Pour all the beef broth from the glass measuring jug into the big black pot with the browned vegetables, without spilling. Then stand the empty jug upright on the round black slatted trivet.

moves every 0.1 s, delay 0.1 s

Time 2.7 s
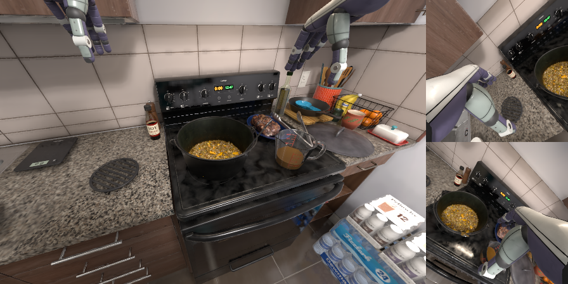C536 R551519342500600500469500595093t515490622i521603619m504605623r487605619l472601598e620519290 L444509341500600500531500405093t515510622i521397619m504395623r487394619l472398598e395495266

hold
R500497499 L500497499e500503504
R500490499e497497506 L500490499e501506510
R500482499e495495510 L500482499e503504514
R500477500e493491512 L500477500e505499514
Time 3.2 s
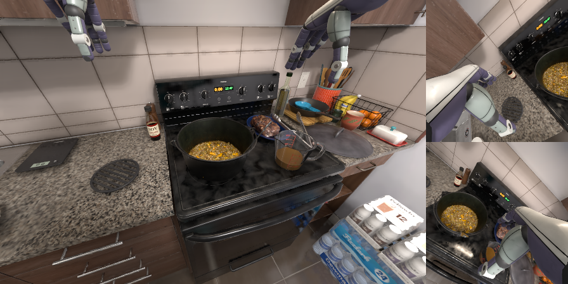C536 R551518342500600500469500595093t515490622i521603619m504605623r487605619l472601598e619521293 L443508341500600500531500405093t515510622i521397619m504395623r487394619l472398598e395500270

R500477500e494488510 L500477500e505495512
R500479499e496486507 L500479499e504493509
R500480499e497486505 L501480499e504492508
R500482500e497487505 L500482500e504492508
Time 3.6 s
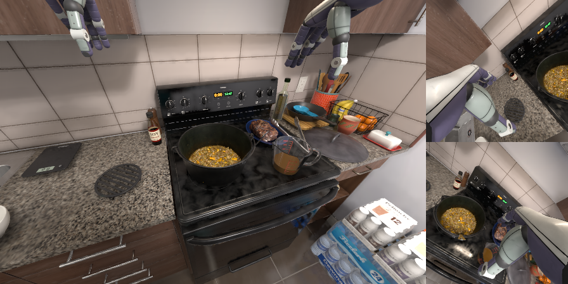C536 R551517343500600500469500595093t515490622i521603619m504605623r487605619l472601598e616523297 L443507341501600500531500405093t515510622i521397619m504395623r487394619l472398598e397506275

R500482500e496488506 L500482500e504493508
R500484500e496490505 L500485500e504496509
R500491500e497495505 L500492500e504503509
Re498501503 Le503507507
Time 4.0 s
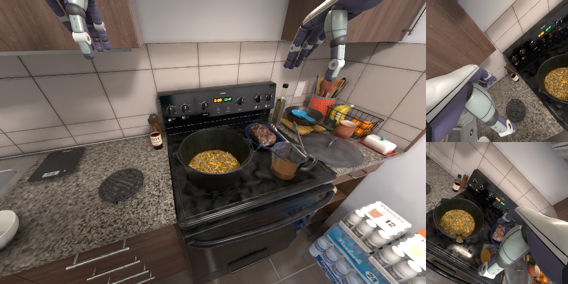C536 R551519344500600500469500595093t515490622i521603619m504605623r487605619l472601598e615527300 L443509342500600500531500405093t515510622i521397619m504395623r487394619l472398598e399512279

hold
hold
hold
hold
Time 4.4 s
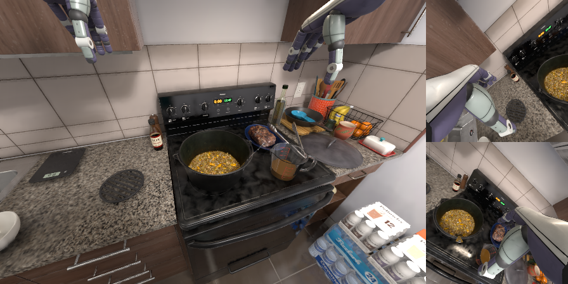C536 R551519344500600500469500595093t515490622i521603619m504605623r487605619l472601598e614528300 L443510342500600500531500405093t515510622i521397619m504395623r487394619l472398598e399514280

Rt509505502i500504498m500501500
Rt537526501i501512495m500511497r500505498l500501499
Rt557556487i503525485m500527489r498516492l497504497
Rt548580467i505530478m500534482r497525484l493511492
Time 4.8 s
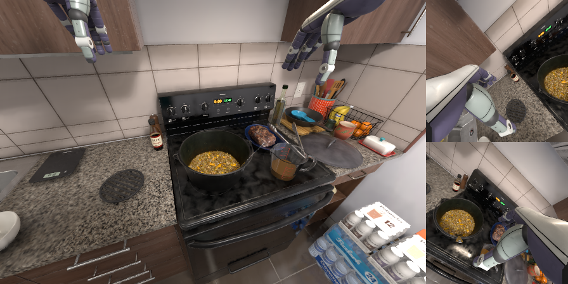C536 R551519344500600500469500595088t552514623i522616613m504617620r487612617l471603598e614528300 L443510342500600500531500405093t515510622i521397619m504395623r487394619l472398598e399514280

Rt510586454m501530480r496525481l490516485
Rt486560464m501516488r497520481l492512488
Rt484527483i501502497m500509492r498511489
Rt491508496i500497502m500503497r499505494
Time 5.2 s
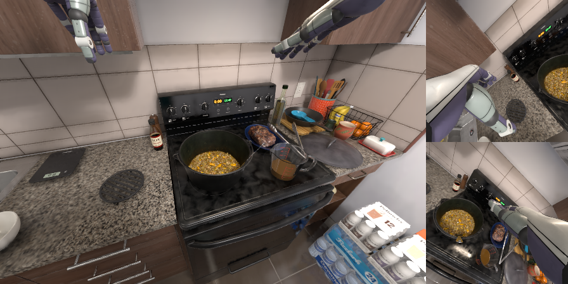C536 R551519344500600500469500595029t564598577i526638596m505647600r483639595l461618584e614528300 L443510342500600500531500405093t515510622i521397619m504395623r487394619l472398598e399514280

Rt496502500i499483512m500492507r500497503l500499501
Rt499499502i498466515m500471517r501481514l501493507
Rt502496503i498463511m500454516r502465517l504476513
Ri498469503m500457508r503461512l505465511
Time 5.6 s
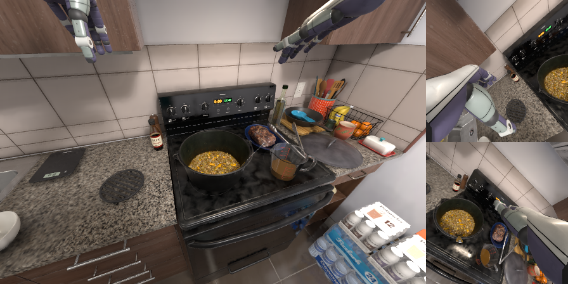C536 R551519344500600500469500595000t562598578i525606611m504620616r484622607l462609592e614528300 L443510342500600500531500405093t515510622i521397619m504395623r487394619l472398598e399514280

Rr502466504l505468505
Rt501499501i499492498m500489499
Ri500497499m500496499r501490499l501492499
R500500500
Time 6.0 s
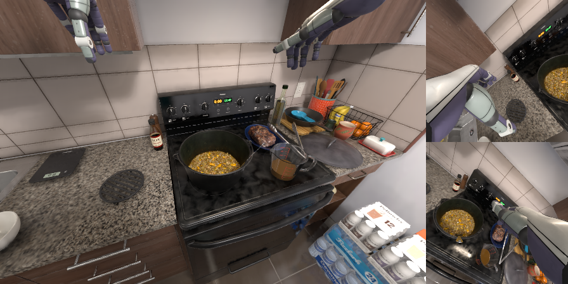C536 R551519344500600500469500595000t564596580i523589610m505594616r486588611l467578597e614528300 L443510342500600500531500405093t515510622i521397619m504395623r487394619l472398598e399514280

R503506503501502502500
R507514508503505504500
R512523514505508507500
R516530519506510510500
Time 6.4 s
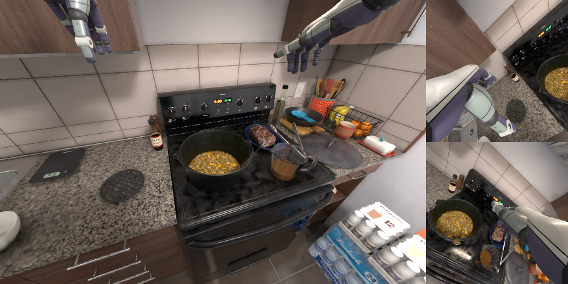C536 R553525347494600504476495597000t564596580i524589610m505593616r487587611l467577596e620530293 L443510342500600500531500405093t515510622i521397619m504395623r487394619l472398598e399514280

R519535521507511512500
R520538522508512512500
R522539520508512513500
R525539517508511514500e513486451
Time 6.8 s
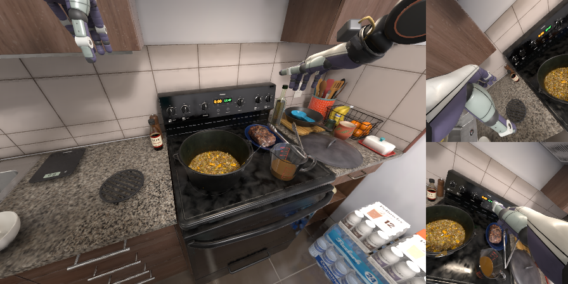C536 R561541357479596517495482598000t564596580i524589610m505593616r487587611l467577596e629527271 L443510342500600500531500405093t515510622i521397619m504395623r487394619l472398598e399514280

R528539513509510514500
R530540509509510515500
R533540504507508516500
R535539501507506516500
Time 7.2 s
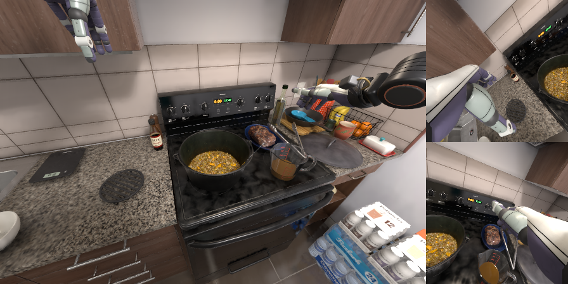C536 R574558362461587532514471595000t564596580i524589610m505593616r487587611l467577596e632522253 L443510342500600500531500405093t515510622i521397619m504395623r487394619l472398598e399513280

R537538499507504517500
R537537497506503518500
R536537498504502518500
R533536500504501518500
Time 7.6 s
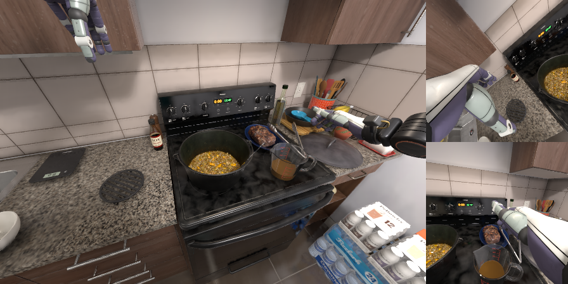C536 R587573362444573541525468591000t564596580i524589610m505593616r487587611l467577596e633524246 L443510342500600500531500405093t515510622i521397619m504395623r487394619l472398598e399513280

R530536503503501518500
R528536506503502519500
R526536507502502519500
R525534507502502519500
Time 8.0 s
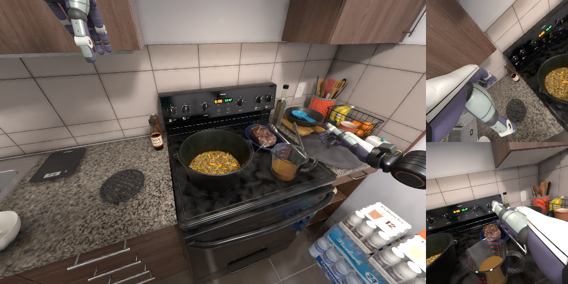C536 R601590364426549545537474589000t564596580i524589610m505593616r487587611l467577596e633531254 L443510342500600500531500405093t515510622i521397619m504395623r487394619l472398598e399514280

R524535508501501518500
R523534509500501518500
R523533508500502518500 L500499499
R521531506500502519500
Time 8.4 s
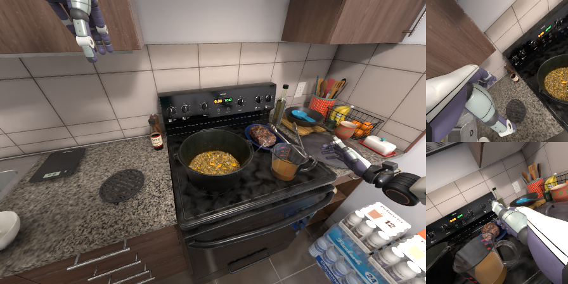C536 R611604368416527547544485588000t564596580i524589610m505593616r487587611l467577596e629538272 L443510343500600500531500405093t515510622i521397619m504395623r487394619l472398598e399513280

R517531507500501518500e479533544
R514531508499500517500
R511527504499500515500
R508518502500500511500
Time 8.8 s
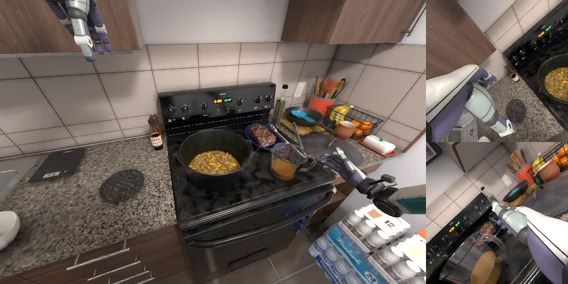C537 R618616370411505546546497589000t564596580i524589610m505593616r487587611l467577596e619554288 L443510342500600500531500405093t515510622i521397619m504395623r487394619l472398598e399513280

R505510500500501506500
R501504500500501503500
R500500500
hold
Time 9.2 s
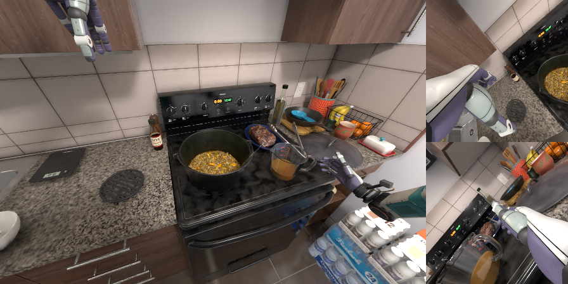C536 R619619371412500547547500588000t564596580i524589610m505593616r487587611l467577596e617559290 L443509342500600500531500405093t515510622i521397619m504395623r487394619l472398598e399513280

R501499499
hold
L500500499
hold
hold
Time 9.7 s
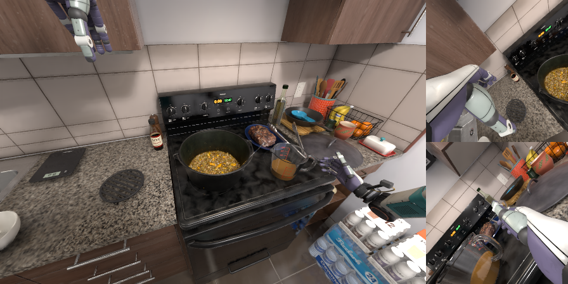C536 R619619371412500547547500588000t564596580i524589610m505593616r487587611l467577596e617559290 L443510342500600500531500405093t515510622i521397619m504395623r487394619l472398598e399513280

hold
R495499503500498500500
R488499507500497500500
R481499509500497500500
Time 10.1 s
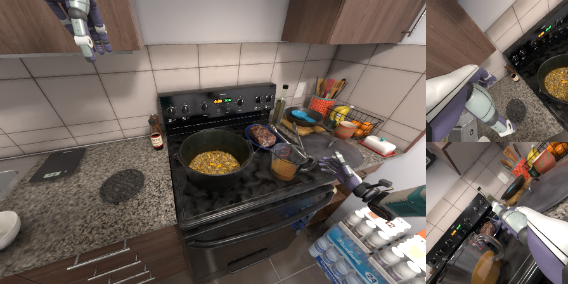C536 R617619372411500545545500589000t564596580i524589610m505593616r487587611l467577596e616559291 L443510342500600500531500405093t515510622i521397619m504395623r487394619l472398598e399513280

R475499510500498500500
R473499509
R477499505
R482499504500499500500 L500499498
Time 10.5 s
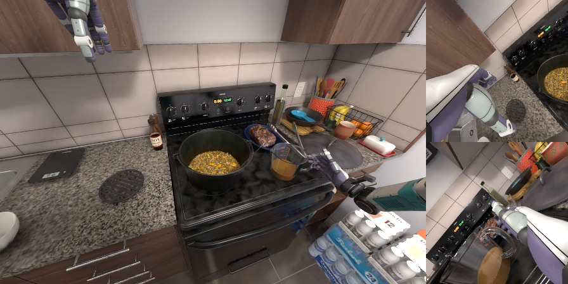C536 R606619376410500543543500590000t564596580i524589610m505593616r487587611l467577596e616557292 L443510342500600500531500405093t515510622i521397619m504395623r487394619l472398598e399513280

R486499505
R492500505 L498500502
R497500502
R499499500
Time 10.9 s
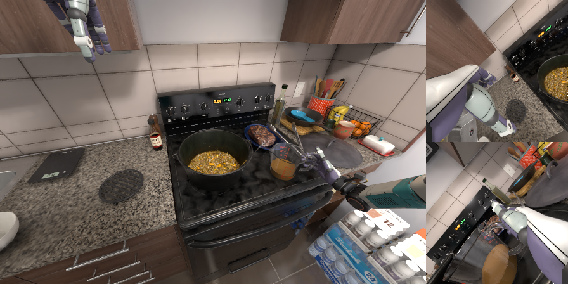C537 R602619378409500542542500591000t564596580i524589610m505593616r487587611l467577596e616556293 L443510342500600500531500405093t515510622i521397619m504395623r487394619l472398598e399513280

R500499499i500495499m500494499r500494499l501495499
R501499498i499485497m500483497r501484497l502487497 L500499497
R502500498i499485497m500483497r501484497l502487497 L501499501
R502500499i499485496m500484495r501485495l502488496 L502500503
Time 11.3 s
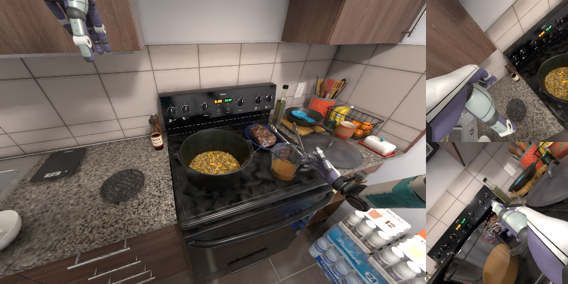C536 R602619378410500543543500590000t564596580i523579608m505582614r487576609l469568595e616556293 L443509342500600500531500405093t515510622i521397619m504395623r487394619l472398598e399514280

R502500499i499486494m500485494r501486494l500500501
Ri499487494m500486493r501487493l500502501
Ri500488493m500487492r500487492
Ri500489492m500488491r500488491
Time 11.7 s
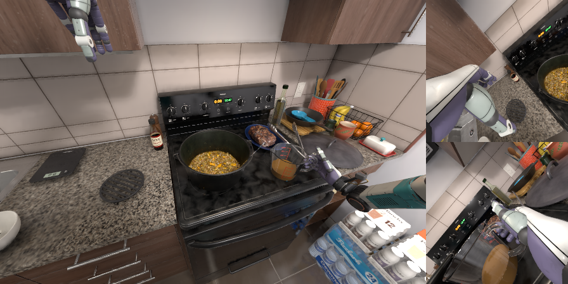C536 R603619377410500543543500590000t564596580i522561601m505563607r488559602l469565594e616557293 L443509342500600500531500405093t515510622i521397619m504395623r487394619l472398598e399513280

Ri500489490m501488489r500488490
Ri499488489m501487488r501488488
Ri500488488m501487487r501488487
Ri500494495m500490488r500499499l500498499
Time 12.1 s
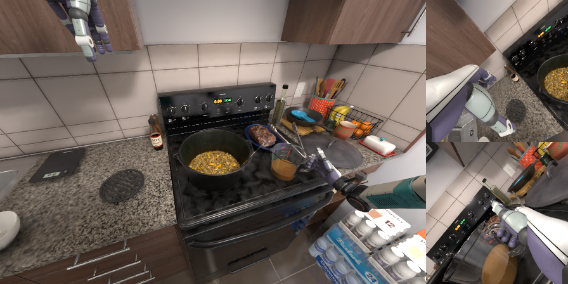C536 R602619377410500543543500590000t564596580i521545588m506545591r489541587l469565594e616556293 L443510342500600500531500405093t515510622i521397619m504395623r487394619l472398598e399513280

Ri500500499m499500499r500500499l500497499
Rt498501499i500500499m500500499r500500499l500496499
Rt496502499i500499498m500499498r500499498l500496499
Rt495502499i500499498m500499498l500497499
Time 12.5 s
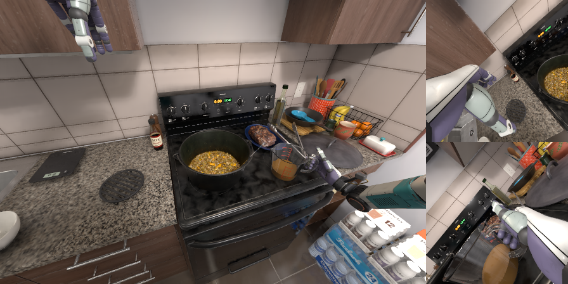C536 R602619377410500543543500590000t562597579i522543585m505541586r489541585l470561593e616556293 L443510342500600500531500405093t515510622i521397619m504395623r487394619l472398598e399513280

Rt494503499i500499497m500499497r500499498l500497499
Rt495502499m500499497
Rt496502499i500499497r500499498
Rm500499497r500499498l501499499
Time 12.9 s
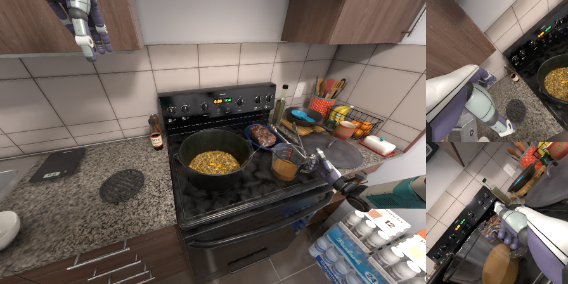C536 R602619377410500543543500590000t556599578i522542583m505540583r489540583l470559592e616556293 L443510342500600500531500405093t515510622i521397619m504395623r487394619l472398598e399513280

Rt498501500i500499497m500499497r500499498
Rm500499497r500499498l500499499
Ri500499497m500499497r500499498l500499499
Rm500499497r500499498
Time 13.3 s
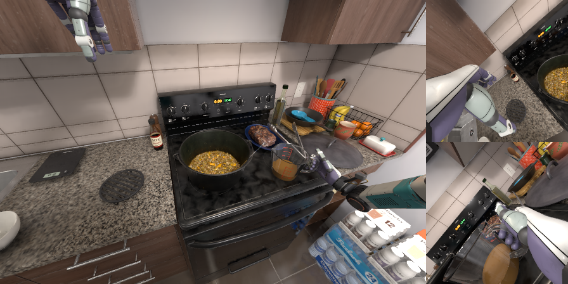C536 R602619377410500543543500590000t554600578i521542581m505539579r489539581l470558591e616556293 L443510342500600500531500405093t515510622i521397619m504395623r487394619l472398598e399513280

Ri500499497m500499497r500499498l500499499
Rm500499497r500499498
Ri500499497r500499498l500499499
Rm500499497r500499498
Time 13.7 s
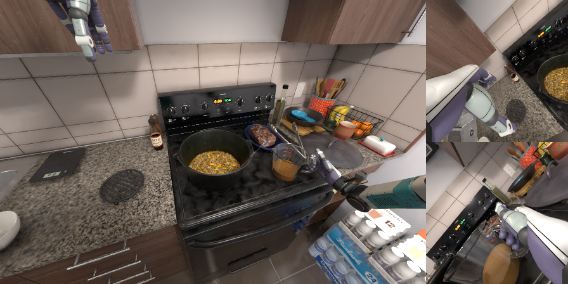C536 R602619377410500543543500590000t554600578i521541579m505537577r489537579l470557590e616556293 L443510342500600500531500405093t515510622i521397619m504395623r487394619l472398598e399513280

R499496499i500499497r500499498l500499499
R500492499i500500499m500500499r500500499l500498499 L500499497
R501487500501500502500i500500498m500500498r500500499l500497498
R500483501i500500498r500500498
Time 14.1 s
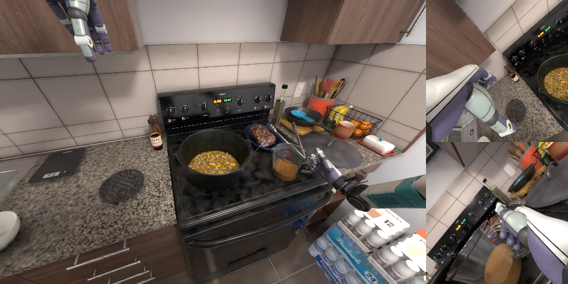C536 R602616377410498543543500590000t554600578i521540578m505537576r489537577l470555589e617555292 L443509342500600500531500405093t515510622i521397619m504395623r487394619l472398598e399513280

R499479501501500503500i500499497m500500497l500497498
R500476500501500503500i500499496m500500497r500500497l501497498
R501475499501500503500m500500496r500499497l501497498
R502476498501500503500i501499496r500500497l501497498 L500499499
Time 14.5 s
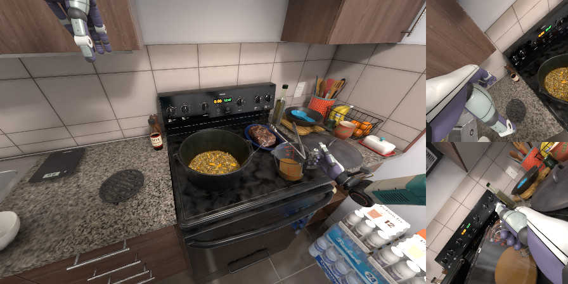C536 R602607378410493543543501590000t554600578i521539576m505536574r489536575l471551586e620549288 L443510342500600500531500405093t515510622i521397619m504395623r487394619l472398598e399513280

R502478498502500503500i501499494m500500493r500499495l500498498 L500499499
R501481499m500500493r500499495l500498498
R499487500m500500493r500499495l500498498
Rm500500493r500499495l500498498
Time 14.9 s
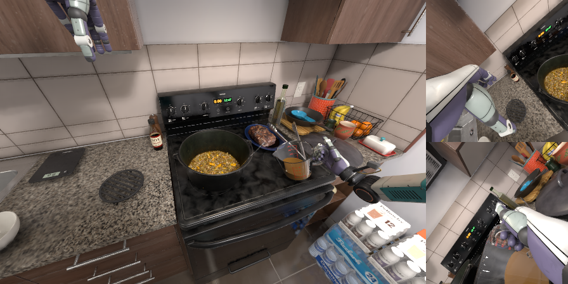C536 R602601377410491543543501590000t554600578i521538576m505533571r489534572l472548584e623546285 L443509342500600500531500405093t515510622i521397619m504395623r487394619l472398598e399513280

R499497499500500502500i501499493r500499495l500498498
Rm500500493r500500495l500498498
R498496500r500500495l500498498
R496494502500499501500i501500493m500500493r500500495l500498498
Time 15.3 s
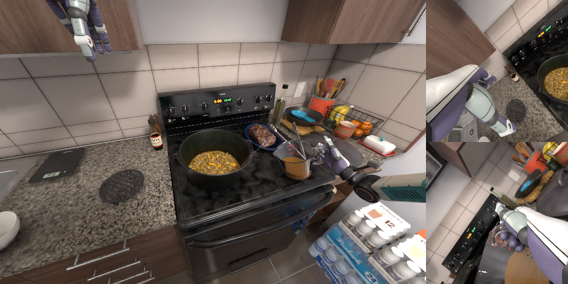C537 R602601377410490543543501590000t554600578i521537575m505531567r489533569l472546581e623546285 L443509342500600500531500405093t515510622i521397619m504395623r487394619l472398598e399513280

R493490505499499500500m500501493r500500495l500498498
R489487509498499500500m500501493r500500495l500498498
R486482512498498501500m500501493r500500495l500498498
R483479515499498501500i501500493r500500495l500498498
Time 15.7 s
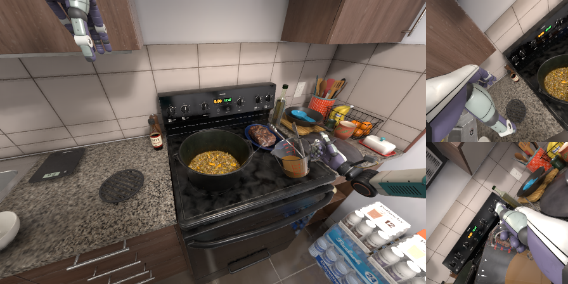C537 R598596381409492541541502591000t554600578i521537575m505529563r489531567l472543579e623544285 L443509342500600500531500405093t515510622i521397619m504395623r487394619l472398598e399513280

R480476517499498500500m500501494r499500495l500499498
R477473519499498500500m500501494r499500495l500499498
R474470520499498500500m500501494r500500495l500499498
R472468520499498499500m500502494r500500495l500499498
